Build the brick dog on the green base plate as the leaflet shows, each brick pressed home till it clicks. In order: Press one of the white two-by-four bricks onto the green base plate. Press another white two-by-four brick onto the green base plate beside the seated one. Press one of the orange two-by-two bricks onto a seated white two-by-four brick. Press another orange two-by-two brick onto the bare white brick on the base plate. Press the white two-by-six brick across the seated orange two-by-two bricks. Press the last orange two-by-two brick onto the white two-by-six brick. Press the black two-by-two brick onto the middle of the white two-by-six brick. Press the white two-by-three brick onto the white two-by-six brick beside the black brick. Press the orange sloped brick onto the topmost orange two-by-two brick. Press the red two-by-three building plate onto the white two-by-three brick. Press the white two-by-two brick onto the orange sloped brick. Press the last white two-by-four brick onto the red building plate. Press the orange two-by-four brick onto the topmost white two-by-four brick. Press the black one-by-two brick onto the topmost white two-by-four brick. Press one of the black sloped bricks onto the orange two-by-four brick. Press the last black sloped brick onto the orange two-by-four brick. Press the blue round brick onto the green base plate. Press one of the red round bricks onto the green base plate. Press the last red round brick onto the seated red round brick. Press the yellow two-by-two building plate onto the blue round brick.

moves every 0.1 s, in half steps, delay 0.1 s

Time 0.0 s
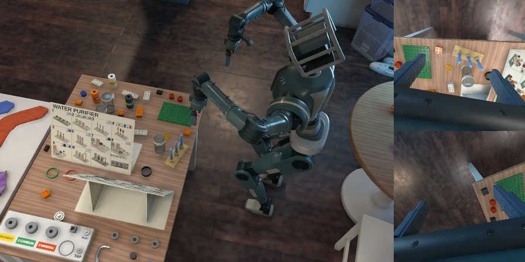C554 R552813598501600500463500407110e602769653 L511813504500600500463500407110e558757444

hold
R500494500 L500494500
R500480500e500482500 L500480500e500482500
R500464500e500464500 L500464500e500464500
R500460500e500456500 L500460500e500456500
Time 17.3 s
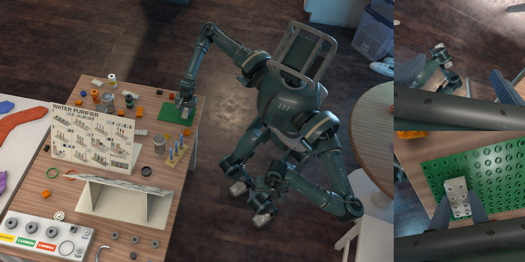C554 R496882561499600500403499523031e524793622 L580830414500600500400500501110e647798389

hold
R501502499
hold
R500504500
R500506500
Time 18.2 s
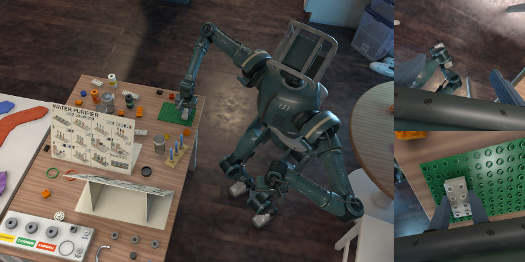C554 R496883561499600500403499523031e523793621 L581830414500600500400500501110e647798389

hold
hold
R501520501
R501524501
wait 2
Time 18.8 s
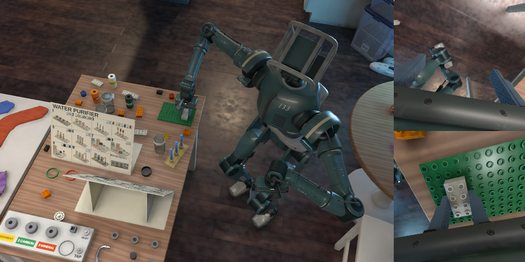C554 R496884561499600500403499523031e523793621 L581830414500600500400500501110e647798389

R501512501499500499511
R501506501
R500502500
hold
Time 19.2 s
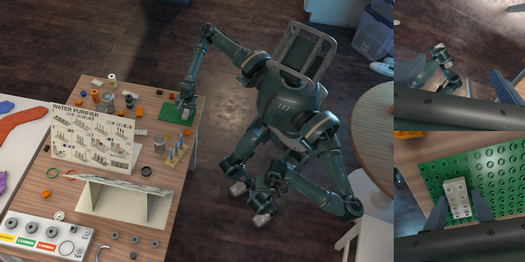C554 R496884561499600500403499523042e523793621 L580830414500600500400500501110e647798389

hold
hold
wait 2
R500476500500500500506
R493450496500504500500
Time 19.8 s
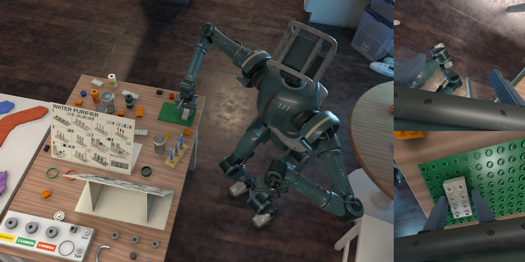C554 R496884561499600500403499523042e523793621 L580830414500600500400500501110e647798389

R465440479500524500500
R431448460501546499500
R406470446500562497500e433486440 Le501500499
R398490441499570499500
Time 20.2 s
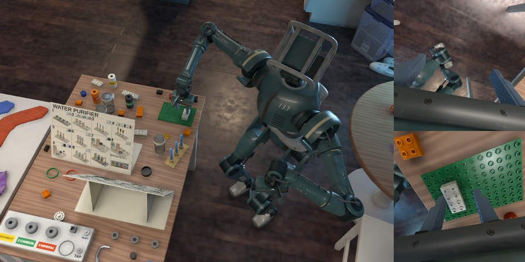C554 R489873557499600500408499539048e521792619 L581830414500600500400500501110e647798389

R393500442500572500500
R398508441500570500500
R396510439500570500500
R395510438499572501500
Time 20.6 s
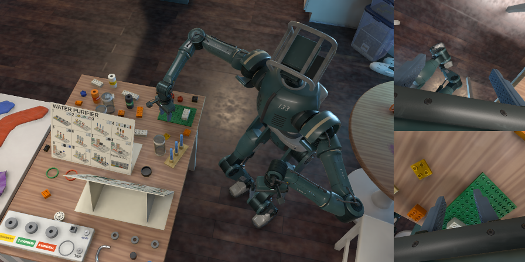C554 R467873544501600500438501579048e506790602 L580830414500600500400500501110e647798389

R396510439499570501500
R401510443501566501500e464516387
R418508454501556501500e476516401
R441508466500540503500e487516427
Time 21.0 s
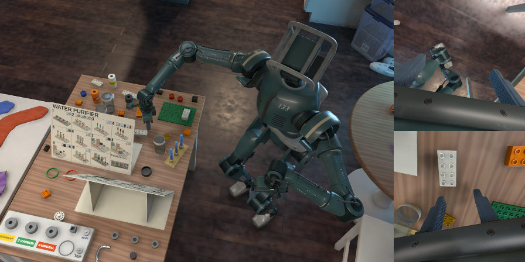C554 R446875532501600500485500599048e496793580 L580830414500600500400500501110e647798389

R471506485499520501500
R490502496
hold
R499502501500500500500
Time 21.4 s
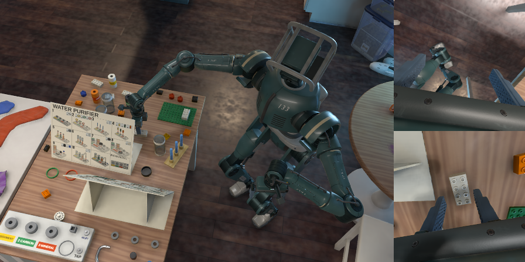C554 R438876527500600499503501600048e494795570 L580830414500600500400500501110e647798389

hold
hold
R504518501501502501500
R507538504
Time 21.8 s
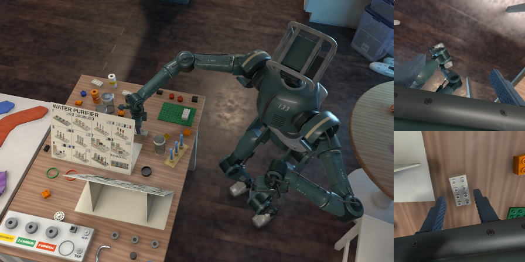C554 R438876527501600499503501600048e494795569 L580830414500600500400500501110e647798389

R506550505
R503548503
R501530499
R499512499
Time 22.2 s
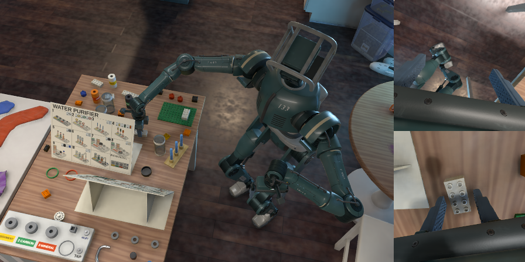C554 R439885528500600500504500600048e495799568 L580830414500600500400500501110e647798389

hold
hold
R500498500500500500460
R500498500500500500460
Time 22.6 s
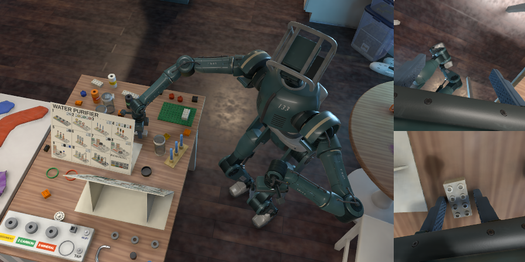C554 R439886528500600500504500600048e495800568 L580830414500600500400500501110e647798389

R500500500500500500460
R500500500500500500465
hold
hold
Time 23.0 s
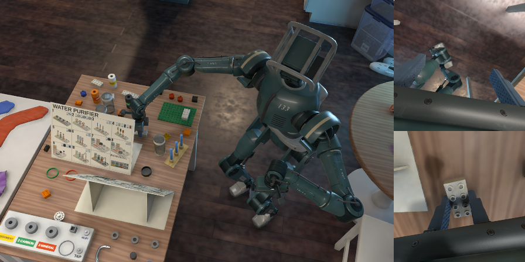C554 R439886528500600500504500600031e495800568 L580830414500600500400500501110e647798389

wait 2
R501474501
R506450505500496500500
R528434525500474500500
R554438548500448500500
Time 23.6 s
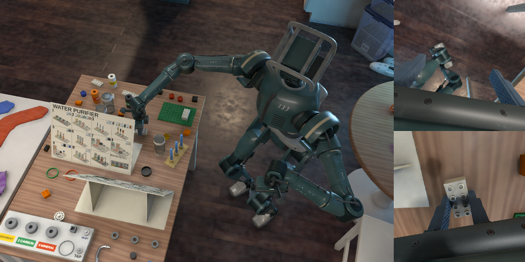C554 R439881528500600500503500600031e495797570 L580830414500600500400500501110e647798389

R573454565500432500500
R583472572501424499500
R586484575501420499500
R586490575501418499500e555492595
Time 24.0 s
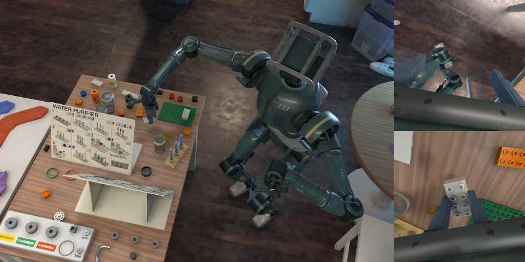C554 R453871540499600500460500592031e501790592 L580830414500600500400500501110e647798389

R586494575501418499500
R585500573501418499500
R579520571501424499500
R570540563501432499500
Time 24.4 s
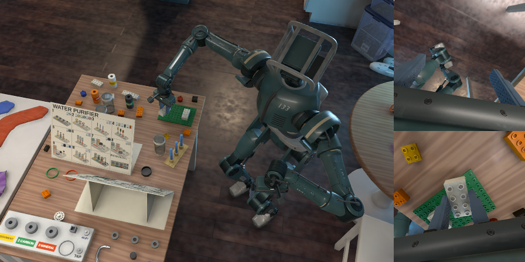C554 R471869556499600500416499554031e514790612 L580830414500600500400500501110e647798389

R545556540501456499500
R516558515
R501540501500496500500
hold
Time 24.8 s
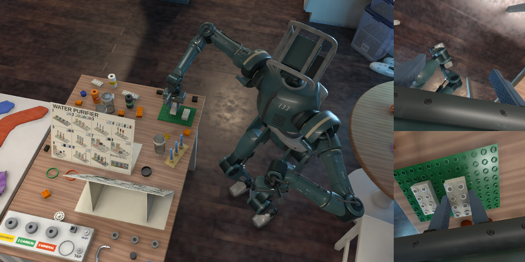C554 R481879564500600500403500523031e521792619 L580830414500600500400500501110e647798389

hold
hold
R500502500
R503506500
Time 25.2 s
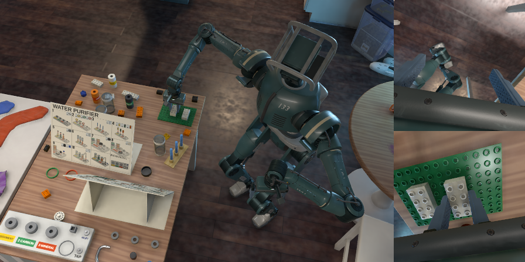C554 R480881564500600500403500523031e520792618 L580830414500600500400500501110e647798389

R503508500
R500508500
R500508500
R500510500
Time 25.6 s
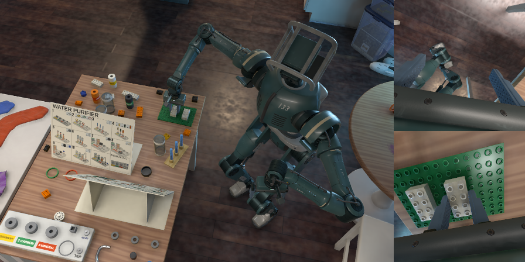C554 R481882564500600500403500523031e520792618 L580830414500600500400500501110e647798389

R500512500
R500514500
R501520501
R501524501499500499500
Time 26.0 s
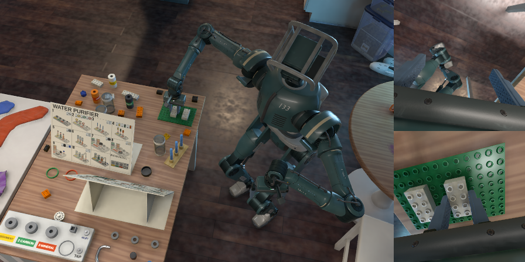C554 R481883564499600500403499523031e519792618 L581830414500600500400500501110e647798389

R501524501
R501520501
R501520501
hold
R501518501500500500511
R501512501
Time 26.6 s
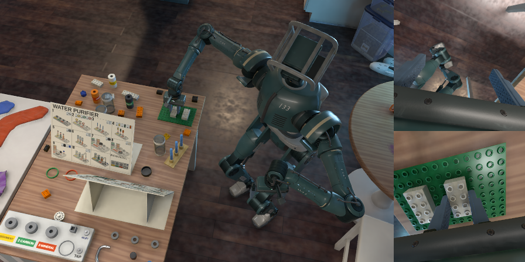C554 R481884564500600499403500523031e519793618 L581830414500600500400500501110e647798389

R500502500
R500496500500500500500
hold
hold
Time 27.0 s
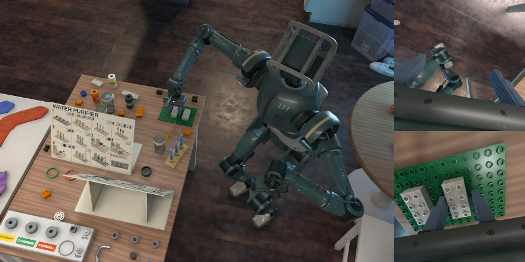C554 R481884564500600500403500523042e519793618 L580830414500600500400500501110e647798389

hold
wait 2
R500478500
R500454500
R500422500
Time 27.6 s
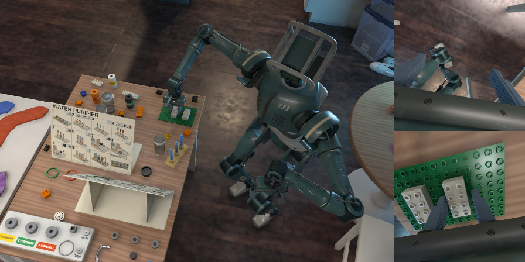C554 R481883564500600500403500523042e520792618 L580830414500600500400500501110e647798389

R501400499
R499384499
R500380500
R500376500
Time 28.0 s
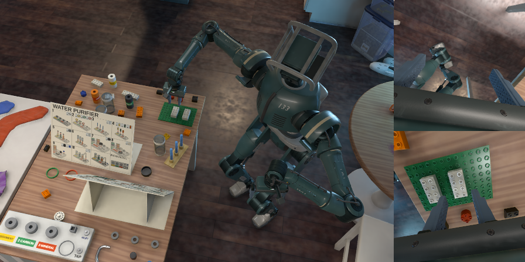C554 R481863564500600499403500523042e525791623 L580830414500600500400500501110e647798389

R500376500
R500376500
R500378500
R500380500
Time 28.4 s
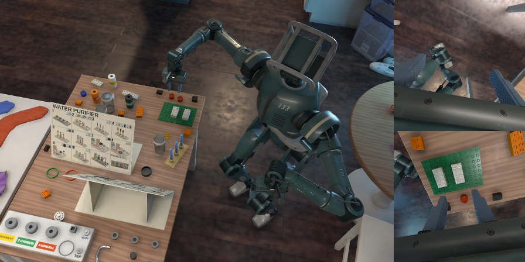C554 R481837564499600499403500523042e527790624 L580830414500600500400500501110e647798389

R500386500
R501408499
R500434497
R499466499
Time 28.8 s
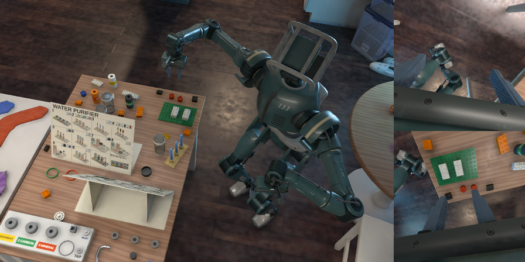C554 R481814564500600499403500523042e523787621 L580830414500600500400500501110e647798389

hold
R500500500
hold
hold
B504498506
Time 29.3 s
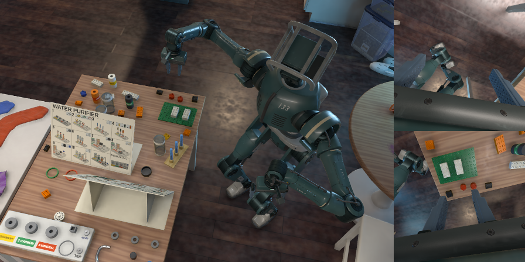C554 R481809564500600499403500523042e521786619 L580830414500600500400500501110e647798389

B510496516
B519493528
B526491539
B534488550
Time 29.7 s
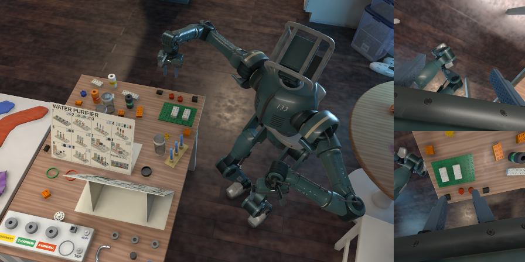C554 R475809558500600499402500519042e513786614 L581830412500600500400500497110e649798390

B540486559
B545485566
B549484572
B552484577
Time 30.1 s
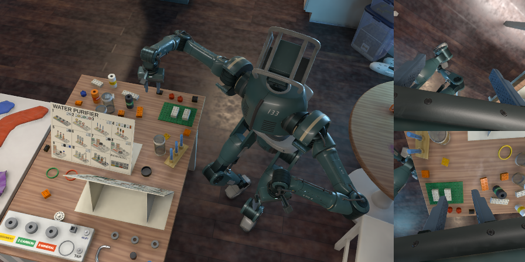C554 R455810530500600499400500502042e482786592 L583830403500600500402500480110e654798392

B553483580
B554483581
B554483581
B553483579
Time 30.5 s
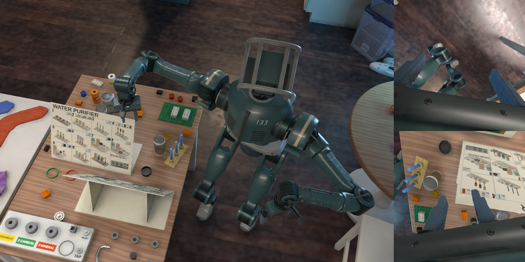C554 R434810485500600500402500479042e447786552 L588830392500600500409500458110e660798397

B550484574
B546485568
B541486561
B534488552
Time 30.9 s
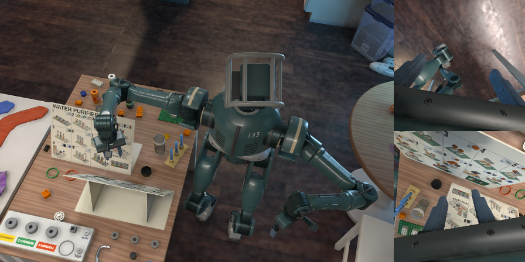C554 R425810440500600500409500458042e423786508 L596830382500600500420500440110e664798403

B528490542
B521493531
B513495520
hold
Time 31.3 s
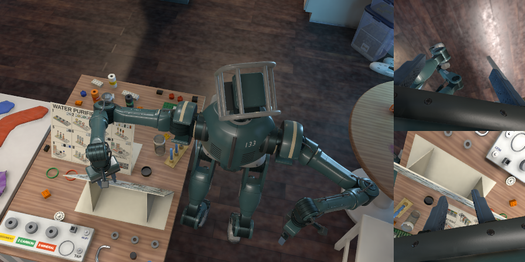C554 R424810412500600500415500447042e414786480 L601830377500600500429500430110e666798407

hold
hold
hold
hold
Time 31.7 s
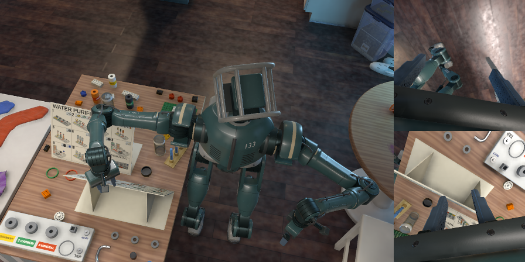C554 R425809410500600500416500446042e413786477 L602830377500600500430500429110e666798408

hold
hold
R476504500499510501506
R449510497496522504500
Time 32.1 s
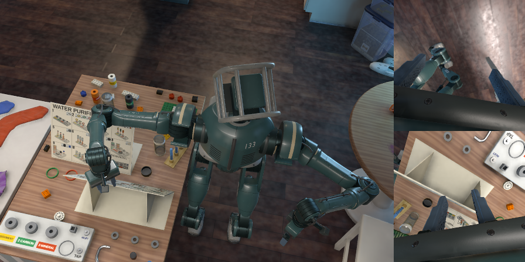C554 R424810410500600499416500446043e413786477 L602830377500600500430500429110e666798408

R415518496493536505500
R391522496492546506500
R377524497491552508500
R370526502488556508500
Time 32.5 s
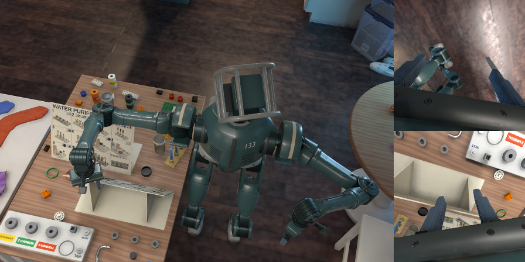C554 R406813409496600495404495472048e413788480 L602830377500600500430500429110e666798408

R372526511485556508500
R374526521485558508500
R379526534483558507500
R381526546482558505500
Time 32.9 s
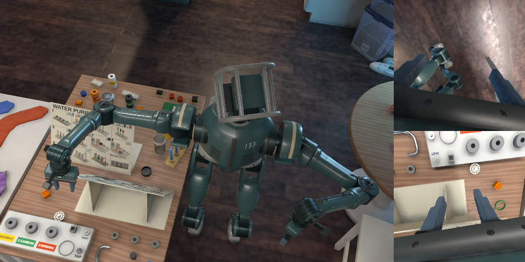C554 R379819412488599489401489513048e413789483 L602830377500600500430500429110e666798408

R387524560480556504500
R395526570482556502500e508512534
R404538575480554501500e508516534 Le500504500
R411554573480548501500e510516531
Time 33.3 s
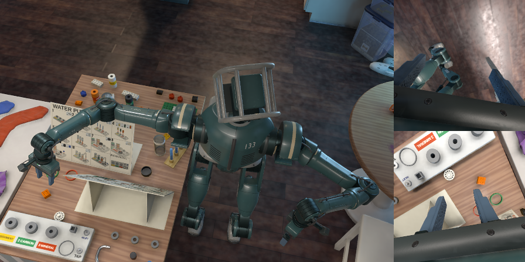C554 R359824423481597483413491548048e414790489 L602830377500600500430500429110e666798408

R424578564483540501500
R441600551489532501500
R462618533492522500500
R478628518494512500500
